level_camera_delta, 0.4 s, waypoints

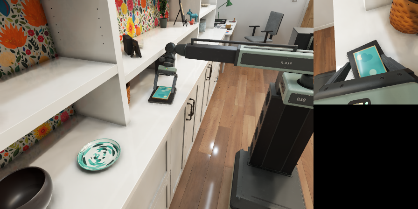R 25 561 1070, -22 86 -46, -90 0 43, 110. Camera 617, -2 53 85, 100 3 0

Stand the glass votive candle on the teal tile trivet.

R549480565487552510500
